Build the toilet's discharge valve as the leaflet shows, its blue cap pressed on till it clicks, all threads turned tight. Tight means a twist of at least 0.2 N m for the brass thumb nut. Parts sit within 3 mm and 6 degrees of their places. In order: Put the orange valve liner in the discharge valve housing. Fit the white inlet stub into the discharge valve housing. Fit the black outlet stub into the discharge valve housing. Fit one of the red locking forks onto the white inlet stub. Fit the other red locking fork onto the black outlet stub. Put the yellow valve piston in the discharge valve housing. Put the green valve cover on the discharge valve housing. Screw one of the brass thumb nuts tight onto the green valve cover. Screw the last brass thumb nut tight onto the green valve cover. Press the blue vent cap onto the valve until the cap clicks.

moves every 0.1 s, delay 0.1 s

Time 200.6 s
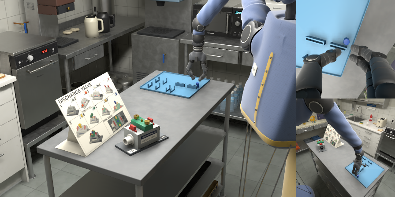C524 R579743865500600501596500472024t500476676i515523678m485522678e630569814

R503512506
R501504501
hold
hold
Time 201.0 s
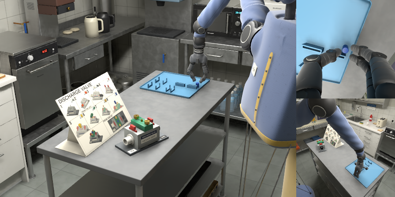C524 R580746866500600502596500472024t500476676i515523678m485522678e629571815

R498504499
R497511499500500499500
R497513499
R499511500
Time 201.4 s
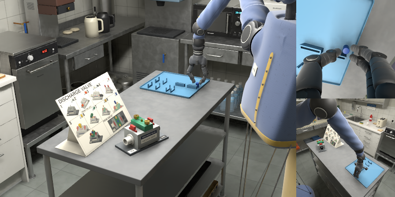C524 R578750866501600502596500472024t500476676i515523678m485522678e627575817

R500505499
hold
R501497499
hold
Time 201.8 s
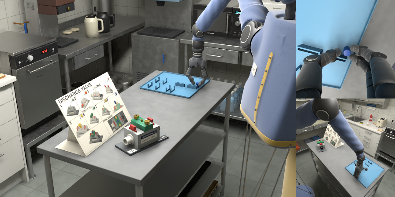C524 R578752866501600502596500472024t500476676i515523678m485522678e627576817

hold
hold
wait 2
R501498500
hold
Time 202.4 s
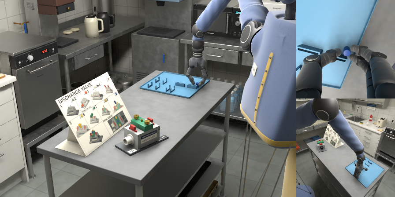C524 R578752867501600502596500472024t500476676i515523678m485522678e627576817

hold
R500499499
Rt500504500i500495500m500496500
hold
Rt500504500
Rt500504500i500495500m500496500
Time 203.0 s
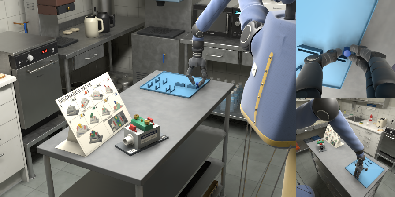C524 R578752867501600502596500472017t500480676i515519678m485519678e627576817

Rt500504500i500495500m500496500
Rt500504500i500495500
Rt500501500i500499500m500501500
Rt500515493i500489495m500490496
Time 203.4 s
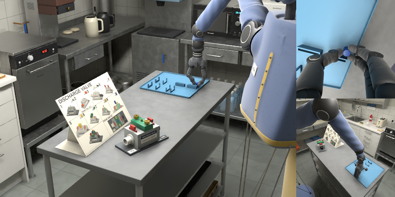C524 R578752867501600502596500472012t500482677i515516679m485517678e627576817

Rt500529484i500477489m500478490
Rt500534480i500473486m500473487
R501492499t500531482
R500480499500499500500t500531482i500474487m500472487e504495498
